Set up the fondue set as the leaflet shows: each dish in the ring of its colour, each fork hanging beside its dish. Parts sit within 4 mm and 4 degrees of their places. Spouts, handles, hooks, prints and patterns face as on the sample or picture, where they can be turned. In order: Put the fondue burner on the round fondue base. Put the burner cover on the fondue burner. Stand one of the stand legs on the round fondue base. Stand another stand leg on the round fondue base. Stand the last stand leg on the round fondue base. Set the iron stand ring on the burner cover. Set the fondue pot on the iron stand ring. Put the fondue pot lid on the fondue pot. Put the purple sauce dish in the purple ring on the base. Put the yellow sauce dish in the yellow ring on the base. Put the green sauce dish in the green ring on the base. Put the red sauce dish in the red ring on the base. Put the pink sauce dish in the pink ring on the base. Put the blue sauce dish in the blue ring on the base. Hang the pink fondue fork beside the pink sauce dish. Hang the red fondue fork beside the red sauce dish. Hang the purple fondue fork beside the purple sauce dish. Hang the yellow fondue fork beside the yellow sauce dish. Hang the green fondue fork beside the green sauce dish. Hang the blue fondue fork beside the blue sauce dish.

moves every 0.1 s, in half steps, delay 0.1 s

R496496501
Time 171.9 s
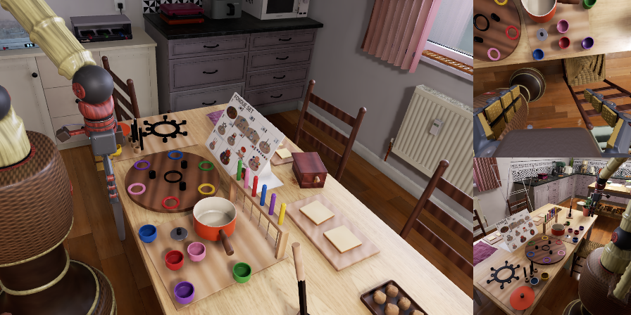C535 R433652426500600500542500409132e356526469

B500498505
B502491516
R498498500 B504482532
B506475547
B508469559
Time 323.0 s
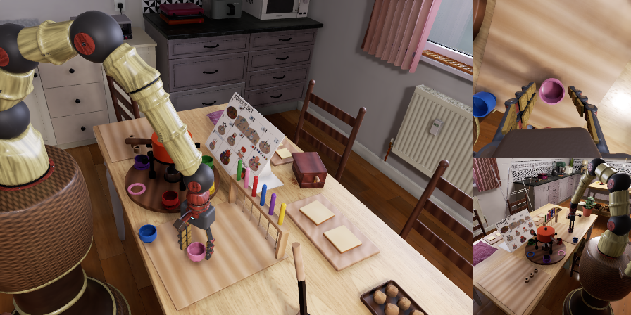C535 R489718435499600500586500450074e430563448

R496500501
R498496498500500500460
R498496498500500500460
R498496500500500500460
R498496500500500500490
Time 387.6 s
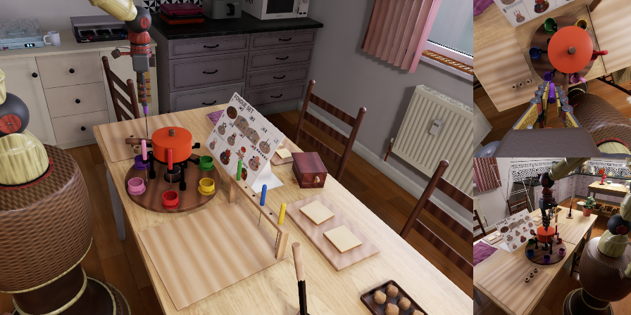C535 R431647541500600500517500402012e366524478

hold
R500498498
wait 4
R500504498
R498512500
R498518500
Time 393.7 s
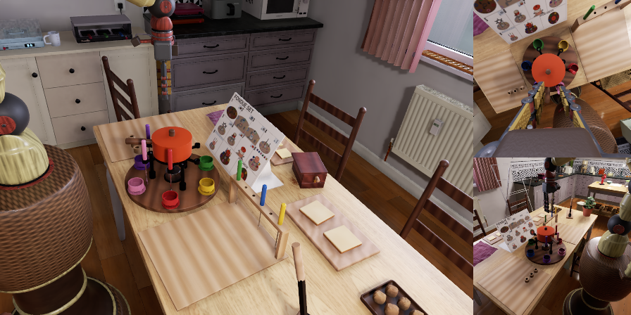C535 R455631522500600501519501402034e369522474

R584526427498498498500
R584526429
R582526430498498498500
R582526430
R582526430500498498500
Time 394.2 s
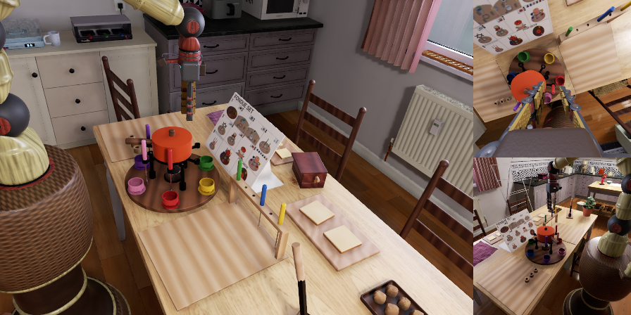C535 R477638504499600500520501402034e384526475

R583526432
R583526432497498496500
R581526432497498496500
R581526432
R581524432500498498500
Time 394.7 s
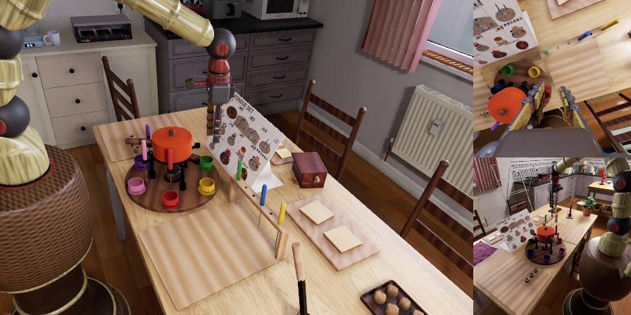C535 R497645487499600500522500402034e403533472

R583524432500496498500
R583524432
R581526432
R581526432
R581526432498498498500
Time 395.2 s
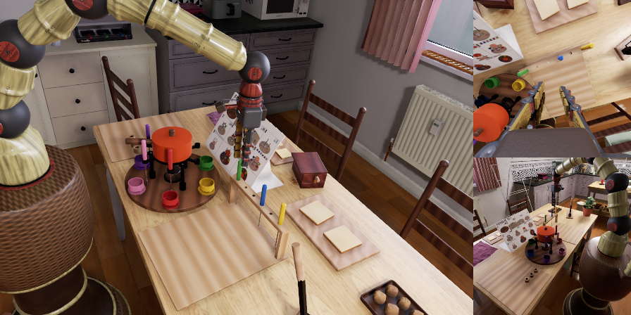C535 R522653467499600501523501403034e422545466

R581526432
R581526432499498496500
R579528434499498496500
R567526445
R551524458500498498500
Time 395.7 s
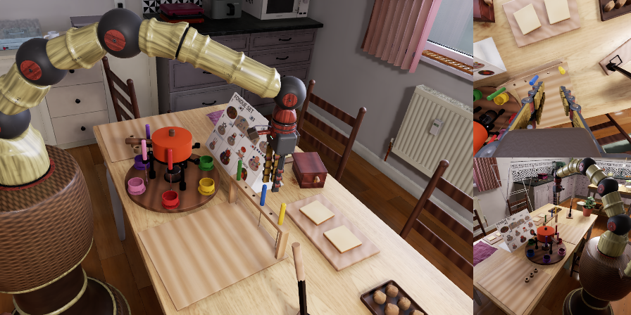C535 R544660449499600500525500403034e440563458

R530522476
R510524490
R498518498
R496510501
hold
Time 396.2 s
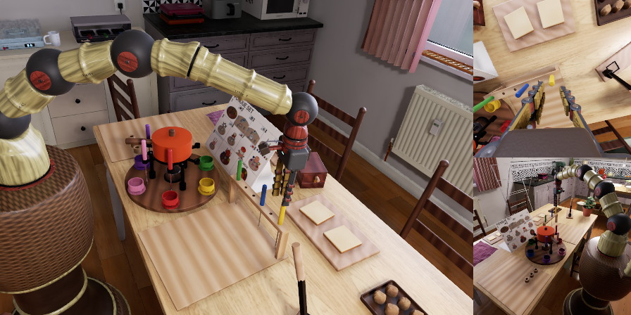C535 R550667445500600500526500403034e447574455

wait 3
R496496499
hold
R494496501
R492496501
hold
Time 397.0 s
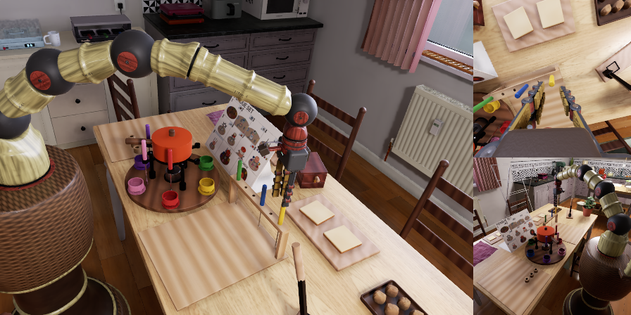C535 R550668445500600500526500403034e447574455

hold
hold
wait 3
R498502500
R502514502
R504538501
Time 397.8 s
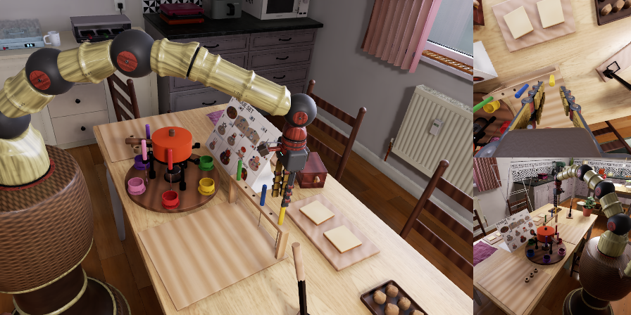C535 R550668445500600500526500403034e447574455

R507558503
R505562503
R504548501500500498466
R500528500
R496512501
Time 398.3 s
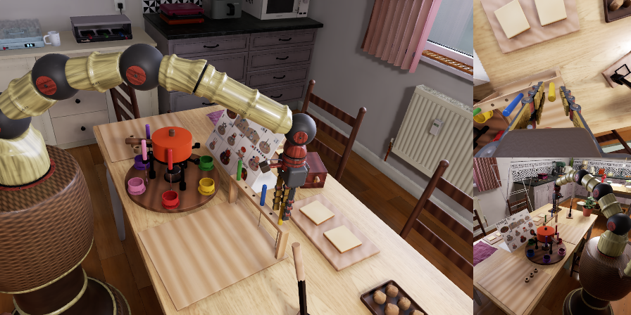C535 R552682445500600500526500403034e451581455

R496500501500500500500
R496496499
hold
hold
hold
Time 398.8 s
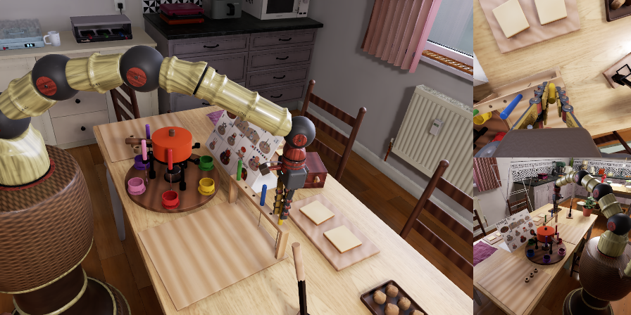C535 R552684445500600500526500403013e451582455

hold
hold
hold
R496490501
R496482501
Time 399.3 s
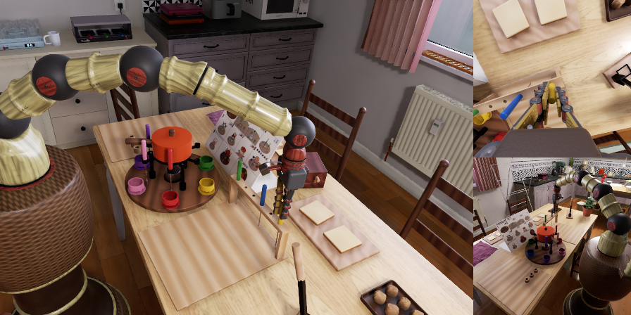C535 R552684445500600500526500403012e451582455

R496464501
R496446501
R496430501
R496426499
R496438499
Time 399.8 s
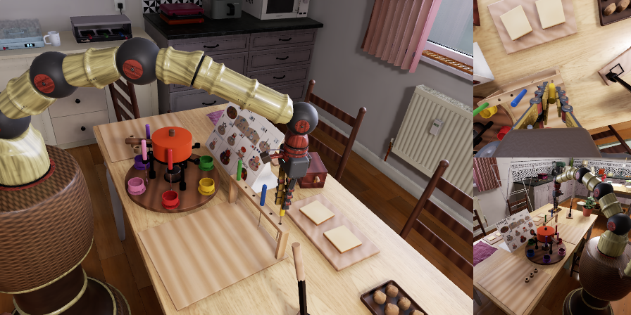C535 R552672445500600500526500403012e450578455

R498456498
R498476500
R498486500
R496492501
hold
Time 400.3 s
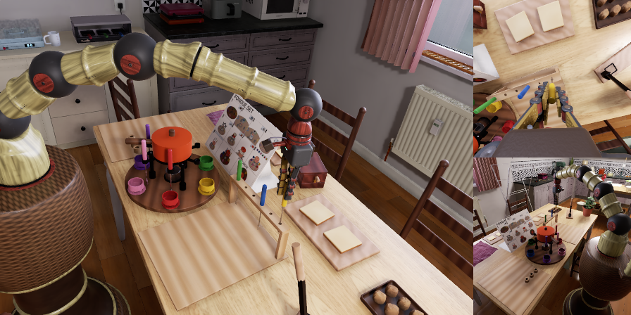C535 R552664445500600500526500403012e449575455

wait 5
R496494499
hold
R495492497
R495486497
R496474499
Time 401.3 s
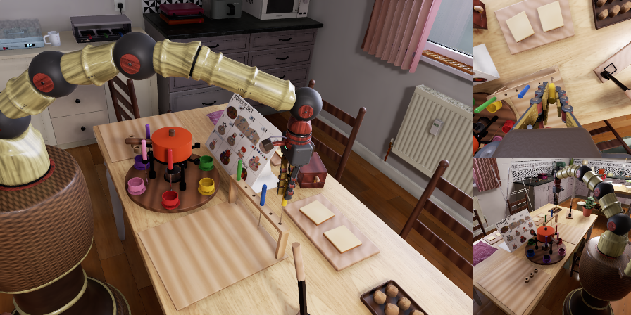C535 R552664445500600500526500403012e448575455

R496460501
R494436501
R491414504
R482398512500502500500
R472398524500506500500
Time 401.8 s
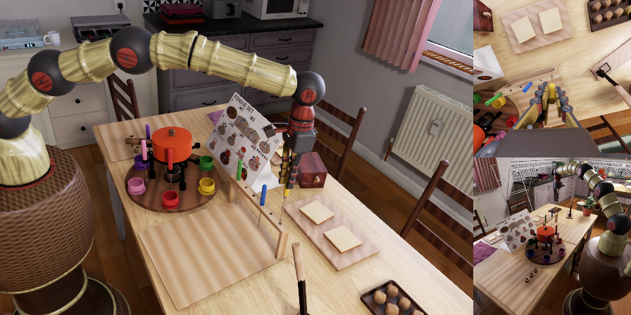C535 R552651445500600500526500403012e446571455

R455412543500510500500
R438432558500512502500
R428456571500514502500
R422476574500514502500
R421494576500516500500
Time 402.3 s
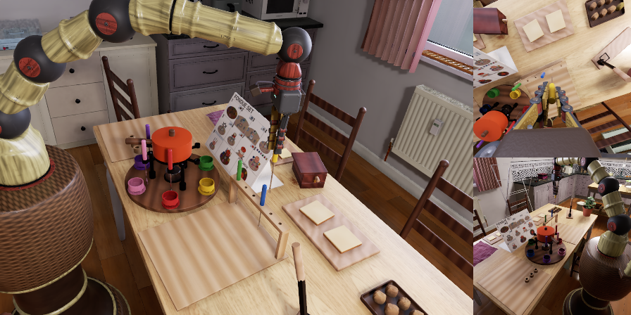C535 R539631458500600500517500401012e434554461

R421504576500516500500
R421510576500516502500
R420512574502516502500
R420514574502516502500
R421512576500516502500
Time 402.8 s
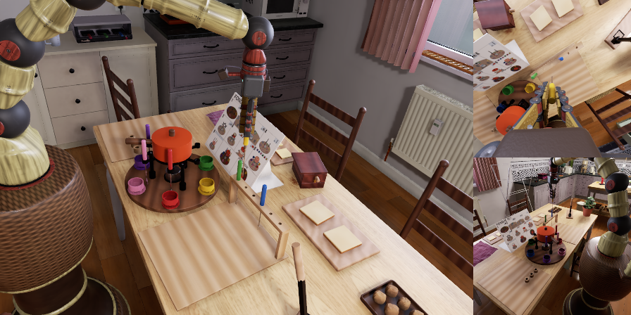C535 R519633478500600499502499400012e416540470

R421512576500516502500
R421512576502516500500
R423512576502516500500
R422512574500516502500
R422514574500516502500
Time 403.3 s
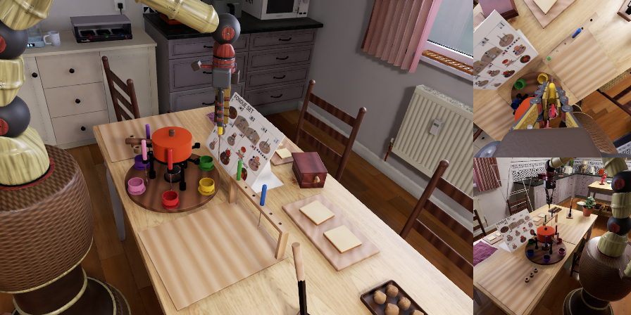C535 R499638499501600499487500401012e402533476

R424516573502514502500
R434514561502512500500
R450514546502510500500
R470518526
R488524510500502502500
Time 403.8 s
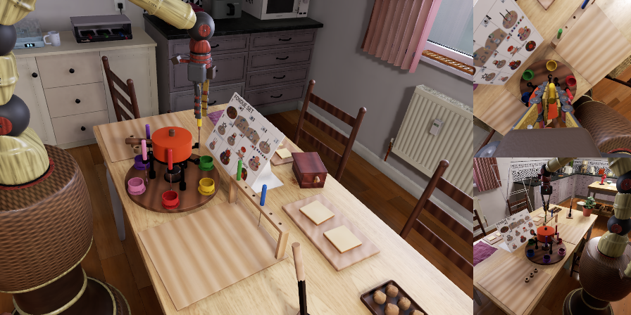C535 R481642516501600499475500403012e392530480

R496518503
R498510500
R498500498
hold
hold
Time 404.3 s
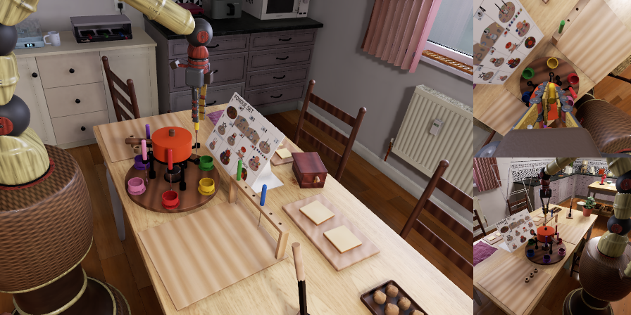C535 R480647518500600500474499403012e393531481

hold
hold
hold
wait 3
R500504500
R502512502
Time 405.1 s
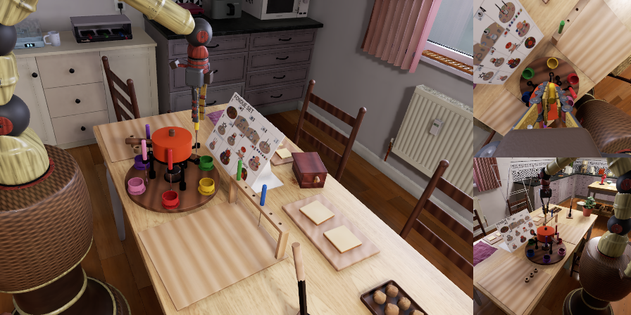C535 R480647517500600500474500403012e393531481

R500518502
R498518500
R498522498
R498528498
R498546498
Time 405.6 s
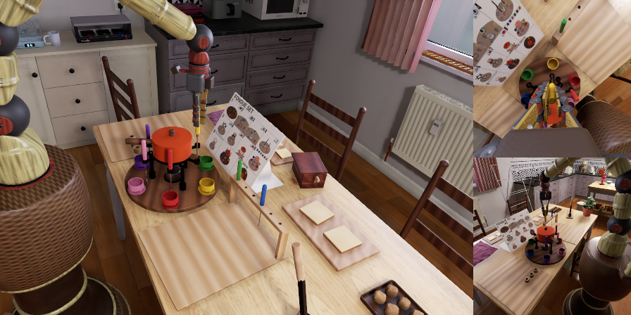C535 R481652518500600500474499403012e396533482

R498562500
R498578500
R498586500
R496572499
R496552499
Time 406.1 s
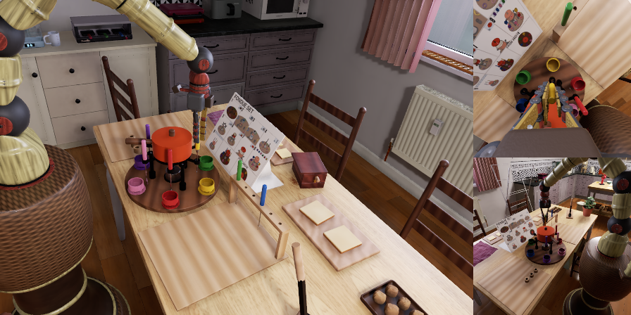C535 R481671518499600499474499403012e404539486

R496526499502500498500
R496512499
R498502500
R498498500
hold
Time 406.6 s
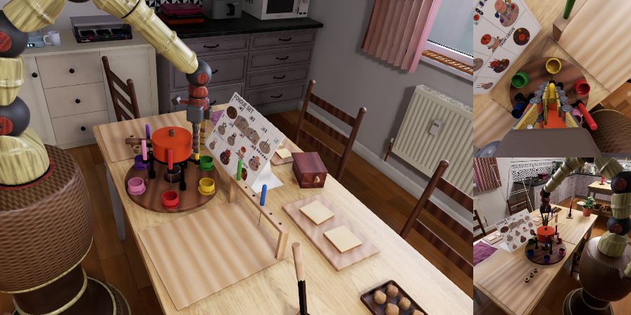C535 R481679518500600500474500403012e407542487

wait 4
R498500500
R498502498
R498504498
R498502498
hold
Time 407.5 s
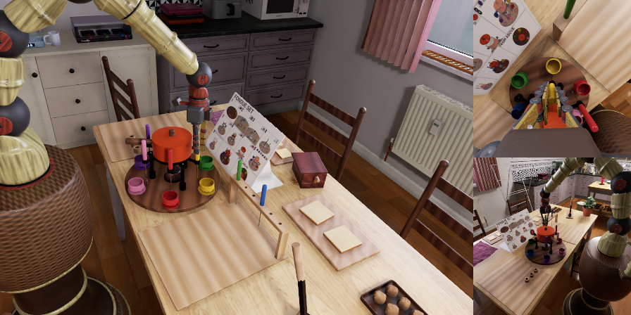C535 R481680518500600500474500403012e407542487

hold
hold
R496498501
R496500501
hold
hold
R498500498500500500514
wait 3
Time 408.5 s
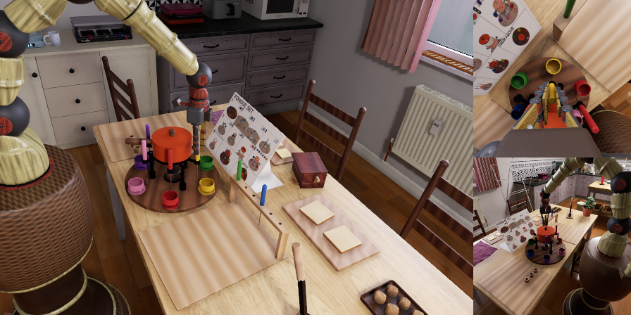C535 R481680518500600500474500403013e408542487

hold
hold
R496494501
hold
hold
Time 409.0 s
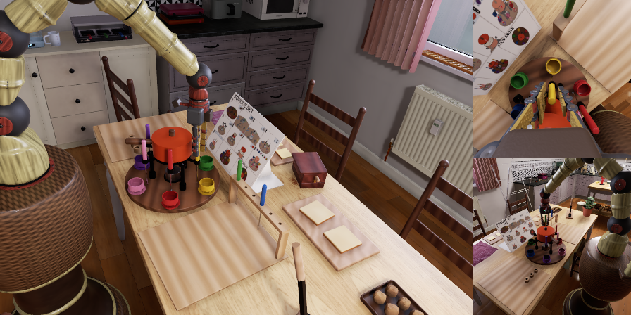C535 R481681518500600500474500403026e408543487

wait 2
R498490498
R498478498
R498454498
R498430500
R500408498
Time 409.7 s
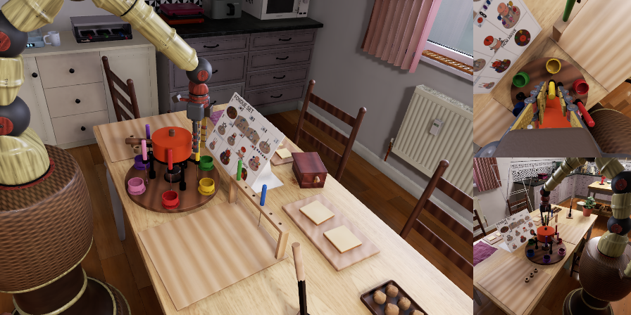C535 R481675518500600500474500403026e406541486

R502396498500498500500
R507390495500496500500
R511390492498494502500
R520394486498490502500
R529402480500488500508
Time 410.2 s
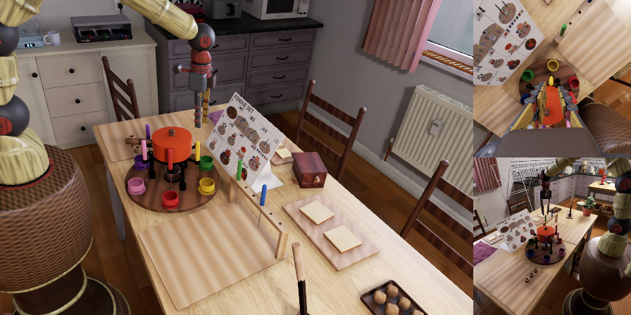C535 R483650517500600500477500403026e396532482

R542424472500482500500
R552454464500478500500
R565498457500472500500
R571534454500470500500
R572556452498470500500
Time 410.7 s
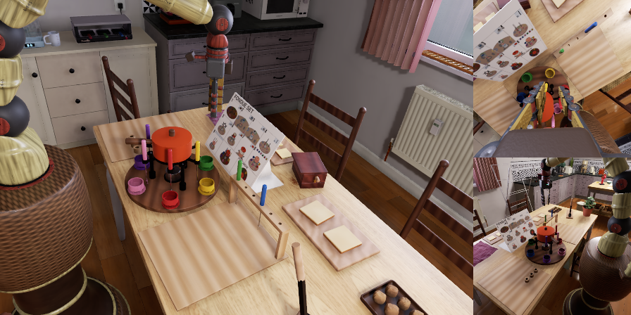C535 R497636508500600500497500400033e400532479

R568564453498470498500
R563570458500472498500
R556574461500474498500
R540574472500482498500
R521570484500488498500
